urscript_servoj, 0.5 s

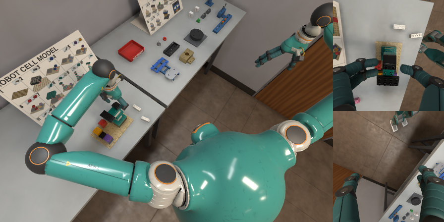R joints 104 102 -59 110 119 -112 -27, 333 -383 344, 1 0 -100, 40 92 0, 126, tips 0 -75 146, 12 74 147, -12 74 147. L joints 77 83 -53 111 -81 95 -93, 423 315 168, 0 -2 -100, -77 -64 1, 42, tips 0 32 130, 12 -28 131, -12 -28 130. Torso joints 474. Base. Camera 26 295 875, 38 -24 -89, -32 -94 12
servoj([1.8206, 1.7865, -1.0306, 1.9136, 2.0747, -1.9618, -0.4782]) # right
rq_move(0) # right
set_thumb([0.000, -0.075, 0.146]) # right
set_index([0.012, 0.074, 0.147]) # right
set_middle([-0.012, 0.074, 0.147]) # right
servoj([1.3374, 1.4474, -0.9179, 1.9341, -1.4100, 1.6589, -1.6248]) # left
rq_move(169) # left
set_thumb([0.000, 0.032, 0.130]) # left
set_index([0.012, -0.028, 0.131]) # left
set_middle([-0.012, -0.028, 0.130]) # left
set_torso([0.474])
set_base([0.000, 0.000, 0.0000])

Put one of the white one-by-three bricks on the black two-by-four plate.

servoj([1.8192, 1.7862, -1.0314, 1.9136, 2.0743, -1.9609, -0.4787]) # right
servoj([1.3980, 1.4489, -0.8866, 1.9053, -1.3599, 1.7357, -1.6254]) # left
rq_move(152) # left
set_thumb([0.000, 0.034, 0.131]) # left
set_index([0.012, -0.034, 0.132]) # left
set_middle([-0.012, -0.033, 0.132]) # left
